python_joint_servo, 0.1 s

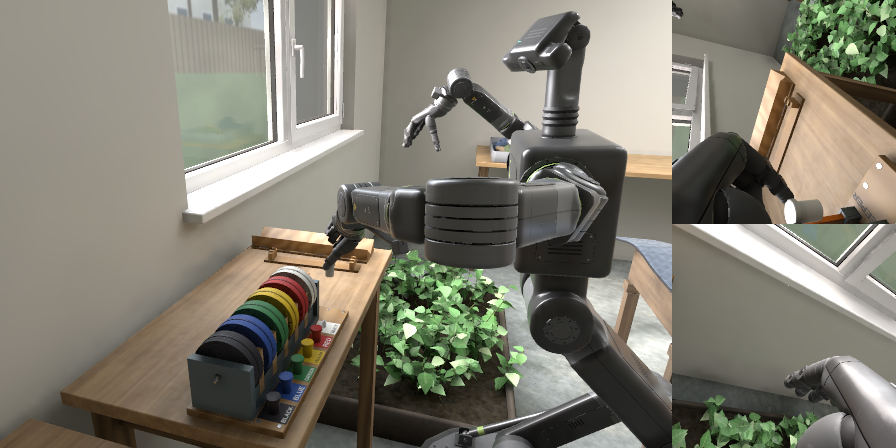R joints 117 98 -74 123 -100 99 -136, 330 -470 305, 0 0 -100, 91 -42 0, 96, tips 15 -12 123, 21 106 124, 4 106 125, -13 107 122, -28 104 102. L joints 116 65 -119 125 94 -29 -51, 440 158 149, 56 -6 -83, 10 100 0, 9, tips 15 -28 125, 16 -61 126, 7 -44 63, -10 -41 57, -22 -41 52. Torso joints 256. Base. Camera 191 988 534, 26 -91 -33, -96 -28 1
right.servo_j([2.044, 1.704, -1.297, 2.141, -1.738, 1.730, -2.371])
right.gripper.move(0.096)
right.move_thumb(0.015, -0.012, 0.123)
right.move_index(0.021, 0.106, 0.124)
right.move_middle(0.004, 0.106, 0.125)
right.move_ring(-0.013, 0.107, 0.122)
right.move_little(-0.028, 0.104, 0.102)
left.servo_j([2.025, 1.129, -2.070, 2.182, 1.648, -0.505, -0.887])
left.gripper.move(0.009)
left.move_thumb(0.015, -0.028, 0.125)
left.move_index(0.016, -0.061, 0.126)
left.move_middle(0.007, -0.044, 0.063)
left.move_ring(-0.010, -0.041, 0.057)
left.move_little(-0.022, -0.041, 0.052)
torso.move(0.256)
base.move(0.000, 0.000, 0.000)

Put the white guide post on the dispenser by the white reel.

right.servo_j([2.043, 1.704, -1.298, 2.140, -1.739, 1.729, -2.371])
left.servo_j([1.979, 1.236, -2.104, 2.191, 1.550, -0.483, -0.866])
left.gripper.move(0.000)
left.move_thumb(0.016, -0.044, 0.121)
left.move_index(0.018, -0.047, 0.121)
left.move_middle(0.007, -0.045, 0.063)
left.move_ring(-0.010, -0.042, 0.056)
left.move_little(-0.022, -0.042, 0.051)
